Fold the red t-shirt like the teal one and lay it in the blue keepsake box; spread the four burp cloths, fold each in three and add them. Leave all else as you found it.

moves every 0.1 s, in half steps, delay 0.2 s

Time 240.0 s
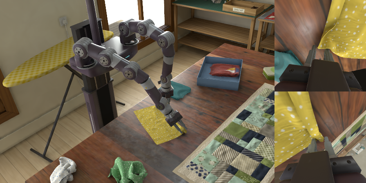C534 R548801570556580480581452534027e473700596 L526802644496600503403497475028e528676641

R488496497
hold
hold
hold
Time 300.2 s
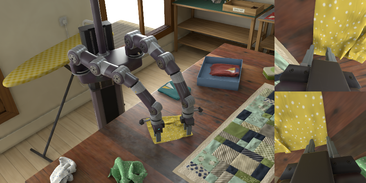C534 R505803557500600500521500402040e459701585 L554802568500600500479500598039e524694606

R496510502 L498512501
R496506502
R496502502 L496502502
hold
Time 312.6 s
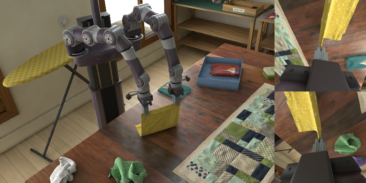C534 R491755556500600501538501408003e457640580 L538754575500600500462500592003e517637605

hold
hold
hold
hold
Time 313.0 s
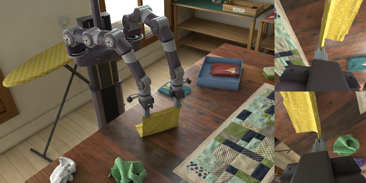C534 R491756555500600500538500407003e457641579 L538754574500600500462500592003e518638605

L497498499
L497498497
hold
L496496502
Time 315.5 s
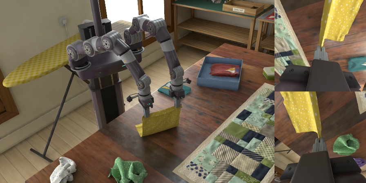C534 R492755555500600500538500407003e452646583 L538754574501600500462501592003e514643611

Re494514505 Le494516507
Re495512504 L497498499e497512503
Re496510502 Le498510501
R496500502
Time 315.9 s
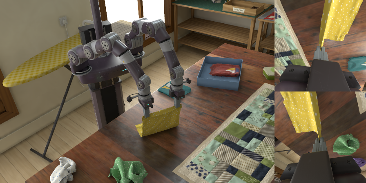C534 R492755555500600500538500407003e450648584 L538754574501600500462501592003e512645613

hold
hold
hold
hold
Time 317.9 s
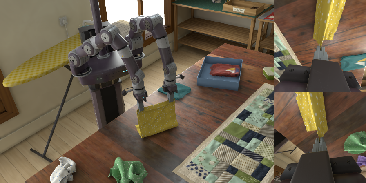C534 R482760577500600499536499407003e451641594 L529758595500600500465500594003e510639621

R482526543 L483524545
R482526539 L483524540
R483526536 L483526536
R485526535 L485526535
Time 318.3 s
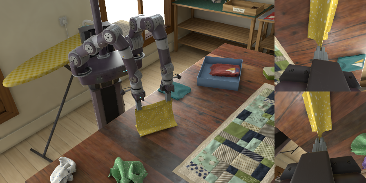C534 R479765586500600499536499407003e454643598 L526764604500600500465500594003e512641622

R487528534 L485528535
R484530533 L486528533
R484530533 L486530533
R486530533 L486530533
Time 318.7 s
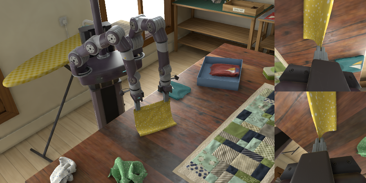C534 R476772593500600499536499407003e457647601 L523770611500600500465499594003e514645622

R486534533 L486532533
R487536530 L486534533499500498500
R487536530 L486536533
R487538530 L486538533
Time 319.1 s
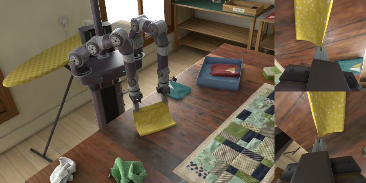C534 R474779600500600499536499407003e461652604 L520777618500600500465500594003e517651622

R487540530 L487538530
R485540531 L486538528
R484540529 L488538527
R486538528 L488536527
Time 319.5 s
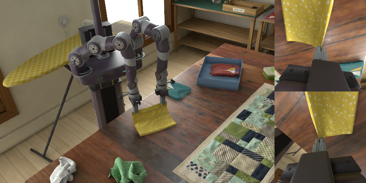C534 R472787606500600500536500407003e464660607 L518786624500600500465500594003e520659621

R488538527 L488538527
R489536525 L489536525
R493522514502500499500 L492522517
Re462510504
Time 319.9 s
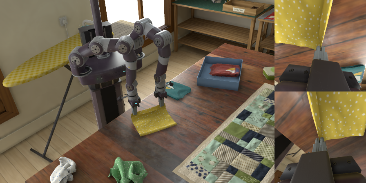C534 R469795611499600499536499407003e467666611 L516793629500600500465500594003e522666622

R498498501e435506512
Re436506513
hold
hold
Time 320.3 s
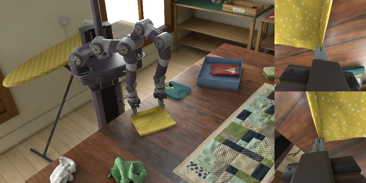C534 R469797612500600500536500407003e467669612 L516795630500600500465500594003e523669622

hold
hold
R502482490492500497500 L501482488492500497500
R507466477486500493500 L506466475487500495500
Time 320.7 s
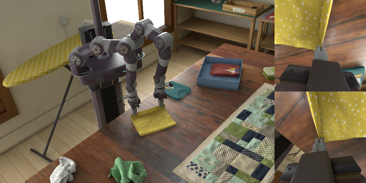C534 R469797612500600500536500407003e467669612 L516795630500600500465500594003e523669622

R510462469481500493500 L508462470482500495500
R508470468481500493500 L509470467481500493500
R509480465480500494500 L511478466481500491500
R511484462480500494500 L511484462479500492500
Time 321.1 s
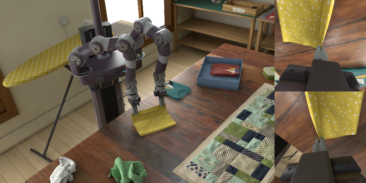C534 R471790606504599488536488407003e467663613 L518789624504599489465512593003e522663624

R512488459479500492500 L512488459480500494500
R512492459479500492500 L514492459480500494500
R512498459479500492500 L514496459479500492500
R512504459479500492500 L513502461479500492500
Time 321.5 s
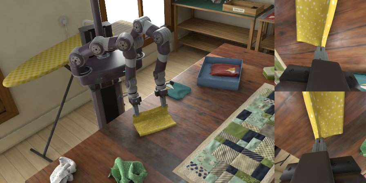C534 R474788599509597476535474410003e467662613 L521786617509597477466525591003e521662624

R511510462479502492500 L513508461479500492500
R512512464479502492500 L512514464481500491500
R511516466483500492500 L510516465484500494500
R510518469489500494500 L509516467487500495500
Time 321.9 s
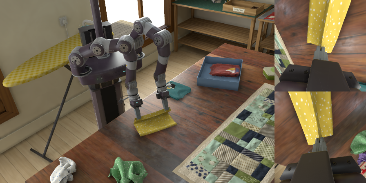C534 R478790589514591460532458415003e468667612 L525788607515591461468542585003e522668623

R509520472489500496500 L507518473489500496500
R508520474492500497500 L505520478492500497500
R504520480495500498500 L505520482495500498500
R502520486 L504520485
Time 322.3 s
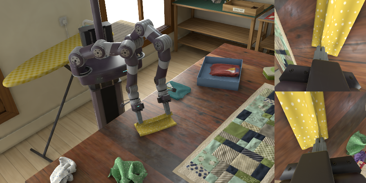C534 R480794583517587454531451418003e469672610 L527792601517588455469548582003e522673622

R501522488 L502520490
R500520491 L501520493
R498512496 L498512496
R498502501
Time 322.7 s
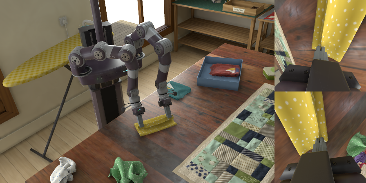C534 R481799580517587453531450419003e469679608 L528798598518587453469550581003e522679620

hold
hold
L498498501
R498500501501498497500 L500500500502500499500
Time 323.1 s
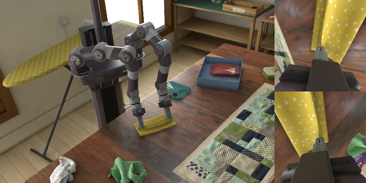C534 R481799580517587453531450419003e469680608 L528798598518587453469550581003e522680620

R498504496512496492500 L499502498508500499500
R498506495521496488500 L497506499514498498500
R495506494527494488500 L497506497519498498500
R495508498529494487500 L497506497519498498500
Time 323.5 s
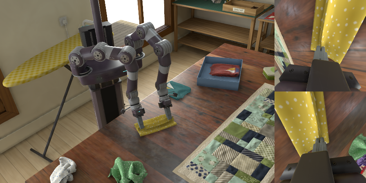C534 R481800579522589460530455416003e468679603 L528799598518589458469546583003e520679618

R499506498528494485500 L499506498519498498500
R501506502526494489500 L501506502520498500500
R499504503521496502500 L500504500518498505500
R498504501515498515500 L498504501517500510500
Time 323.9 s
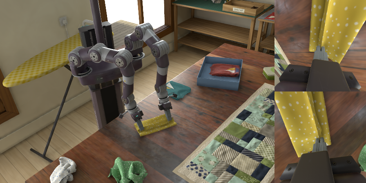C534 R481802579531593479531469410003e463679591 L528801597519594471468534589003e517678614

R498504501513500520500 L498504501518500512500
R498504501512500521500 L498504501519500513500
R497504499512500521500 L498504501519500513500
R499504503512500523500 L498504501519500513500
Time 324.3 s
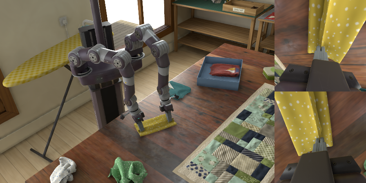C534 R481804579519597489534483408003e462678589 L528802597511598484466519592003e517677612

R499506503513500525500 L497506499519500513500
R500504500513500525511 L497506499519500513511
R499502494 L500502496513500510500
R500500491502500505507 L501498493506500504507
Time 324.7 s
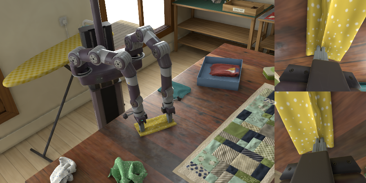C534 R481805579502600499536498407014e463680589 L528804597502600498465503594014e519678610

R500498491 L502498490500500500500
R500498491500500500507 L502498490499500498507
R500500491 L500500491
R501500493500500500507 L499500494500500500507
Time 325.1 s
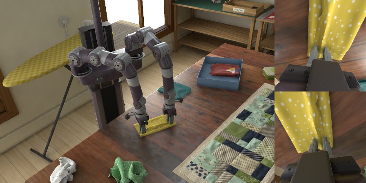C534 R482805577500600500536500407028e462681588 L529803595500600500465500594028e519679609

R501498493 L499498494
R501498493499500498507 L501498493500500500508
R501498493 L501498493
R499496494 L501496493
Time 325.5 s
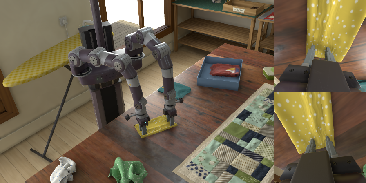C534 R483805575500600500536500407042e462681587 L529804594500600501465499594042e519679608

R501486493 L503484492
R501474493500500500497 L502474490498500501497
R500470491 L500470491
R502472490 L500474491
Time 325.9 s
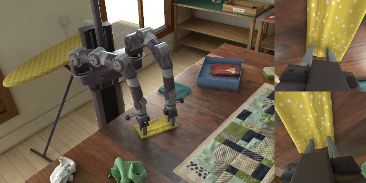C534 R483803574500600500536500407042e462680586 L530802592500600500465500594042e518679608

R502476490 L502476490
R502478490 L502478490
R499488494 L499486494
hold
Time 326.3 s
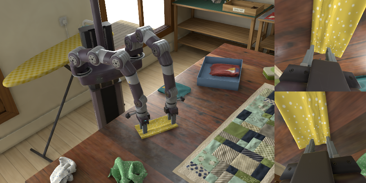C534 R484797572500600500536500407039e461675586 L531796590500600500465500594039e518673608

R498498501 L498498501
hold
R500502500501500502505 L497502497502500499505
R505516496508500503500 L493516485507500501500
R509530491513500505500 L492528477512500503500
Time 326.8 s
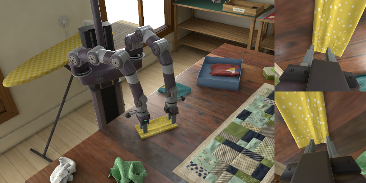C534 R484797571500600500536500407039e461675585 L531796589499600500465500594039e518673608

R507530492 L494530483511500504500
R501522497 L497524493
R497516503 L496516502
R497512503 L495512504
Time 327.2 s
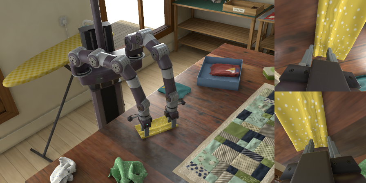C534 R486803570497600506536507407044e460683583 L531801586497600507465492593044e517681605

R498510501 L497508503
R497506499 L499504498
hold
L498502501
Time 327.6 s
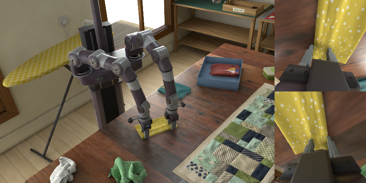C534 R486805570497600506536506407043e460685583 L530804586497600507465493593044e517683605

hold
hold
R497502503502500499496 L496502506500500500495
R495502509502500499492 L495502509500500500490
R493500510 L494502511
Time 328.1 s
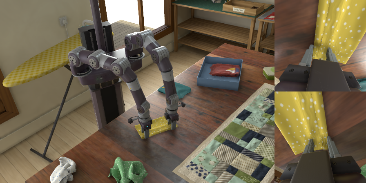C534 R486805570497600506536506407040e460685583 L530804586498600506465493593043e517683605

R493500510500500500496 L494502511502500499497
R495500509
R497500508500500500496 L495502509500500500496
R496500506 L495502509
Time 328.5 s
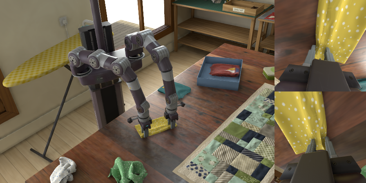C534 R485805571498600506536506407032e461685584 L530804587498600506465493593032e517682605

R496500506500502500496 L495502509503500501496
R495500509 L495502509503500501500
R495500509500500500495 L495502509500500500495
L493502510500500500500
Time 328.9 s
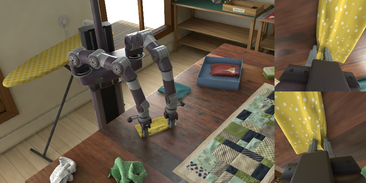C534 R485805572498600505535506407024e461684584 L530804588498600506465493593024e517682605

R496500506500500500496 L495502509500500500496
R496500506 L495500509
R496500506500500500496 L497500508502500499496
R496500506 L497502508
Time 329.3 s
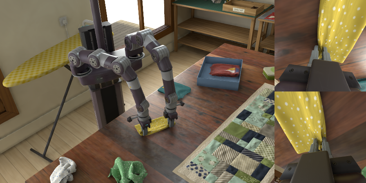C534 R485805573498600505535506407016e461684585 L529804589498600506465494593016e517682606

R494500507500500500494 L497502508500500500494
R494500507502500499494 L495500509500500500494
R494502507 L496502511
hold
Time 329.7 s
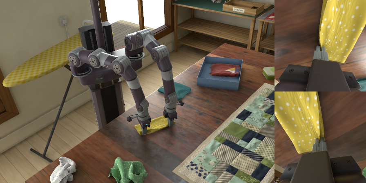C534 R484805574498600506536506407004e461683585 L529804590498600506465493593004e517681606

L496502506
hold
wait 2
R494478511496500500500 L494478516497500499500
R493456519493500499500 L492454526493500499500
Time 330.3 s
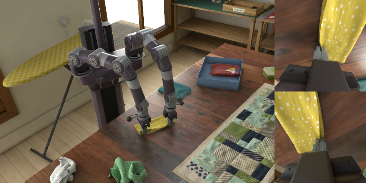C534 R484805575498600506536506407004e461683585 L529804591498600506465493593004e517681606

R492440521492500497500 L490440526492500497495
R487440521492502497500 L488440523492500497500
R484438518495504498500 L487438515495504498500
R482438519497508499500 L486438508499508498500
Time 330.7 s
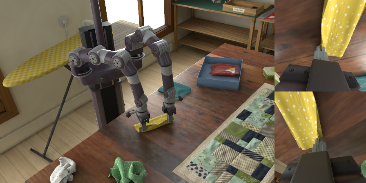C534 R483796578499600501536501407003e462671589 L527795595499600502465498594003e516669610

R479438521500510500500 L485436505502510499500
R478436523501510502500 L485436505500512500500
R479440522501510502500 L484440503500512500500
R480446520501512502500 L486444498500512500500
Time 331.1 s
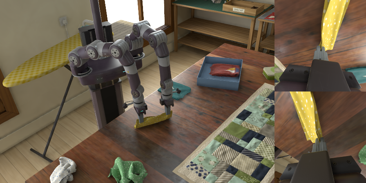C534 R480785582501600499531499405003e460661592 L525784597501600500469500595003e514659612

R482454513500518500500 L485452491501518502500
R483458506500524500500 L484456483501524502500
R480460500502528499500 L480460474500528500500
R478462495503528501500 L477462464500528500500
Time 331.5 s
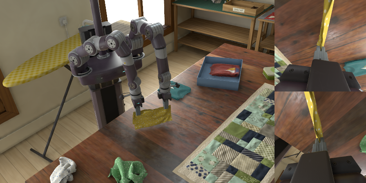C534 R476772585500600499519499402003e455647596 L522771596500600500481500598003e509647615

R474462492501528502500 L472462453500528500500
R470464487500528500500 L467464445500528500500
R468466482500530500500 L462466436500528500500
R466470478500528500500 L460470430500528500500
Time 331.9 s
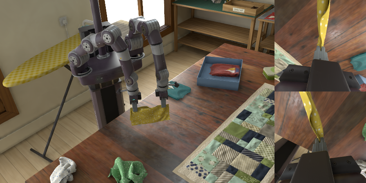C534 R472764584500600499499499400003e450640595 L517763587500600500501500600003e502643614

R465474476500528500500 L460474421498530501500
R464476472500528500500 L460476415498530501500
R462480469500528500500 L457480410498528501500
R464484468500526500500 L457484410498526501500
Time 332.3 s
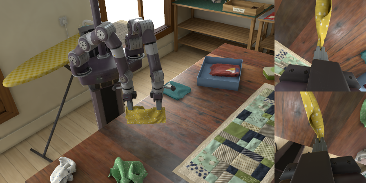C534 R465759579500600500478500402003e443635592 L509757572500600500522499598003e496644608

R474492481500516500500 L471490441498516501500
R489496494498506501500 L488496479498506501500
hold
hold
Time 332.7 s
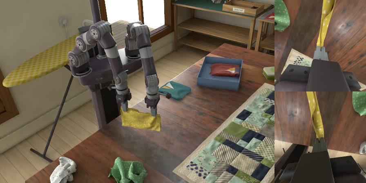C534 R459756573501600500464500407003e439633590 L503755557500600500536499593003e492648604

hold
hold
R499500498 L500500500
L501500502
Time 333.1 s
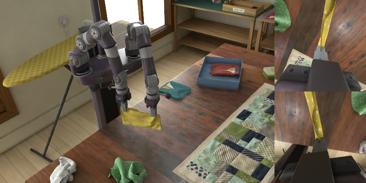C534 R459756574500600499464499407003e439633590 L503755557500600500536500593003e492647604

hold
R501498502
hold
hold
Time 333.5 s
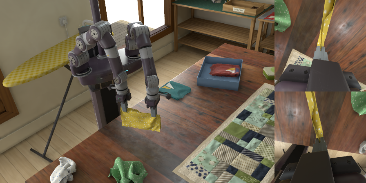C534 R459756573500600499464499407003e439633590 L503755557500600500536500593003e492648604

hold
hold
hold
hold
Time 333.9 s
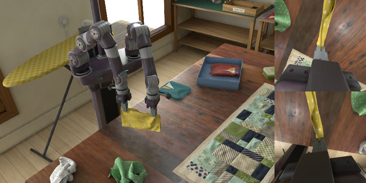C534 R460756573500600499464499407003e439633590 L503755557500600500536500593003e492648604

hold
hold
hold
hold
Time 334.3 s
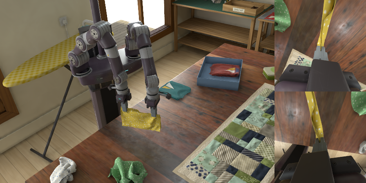C534 R460756573500600499464499407003e439633590 L503755557500600500536500593003e492648604

hold
hold
B500501500
B499504500
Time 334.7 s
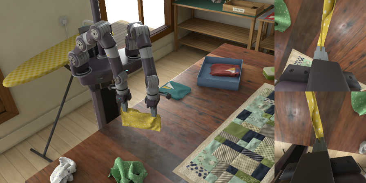C534 R460756573500600499464499407003e439633590 L503755557500600500536500593003e492648604

B497508500
B495514500
B494519500
B492525499
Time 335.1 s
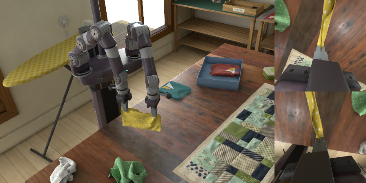C534 R461756575500600499464499407003e442633592 L504755558500600500536500593003e494648606

B491529499
B489534499
B488539500
B486543499
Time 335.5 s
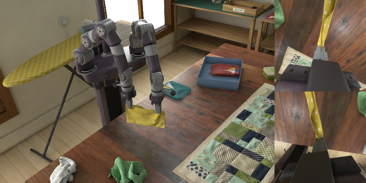C534 R468756581500600499464499407003e448633598 L511755565500600500536500593003e500648612

B485548499
B484551499
B483555499
B481558499
